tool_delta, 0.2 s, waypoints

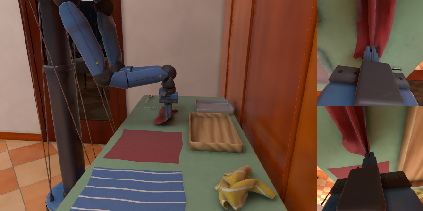R 50 404 1155, 0 100 0, 99 0 -13, 2. L 49 421 1346, 0 100 0, -98 0 21, 4. Base. Camera 468, 0 29 96, 100 1 0

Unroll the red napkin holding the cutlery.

R500490493500500500501 L503503499501500489501 B500500500
